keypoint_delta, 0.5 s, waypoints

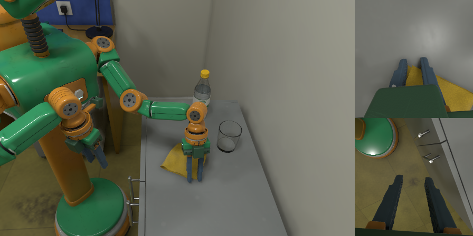R -193 596 439, 11 99 8, 89 -6 -45, 36. L 89 722 477, 4 94 -34, -99 -2 -16, 21. Camera 738, 3 69 72, 100 -5 0

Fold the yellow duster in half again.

R500500500500500500501500500 L494502500507499500491499498
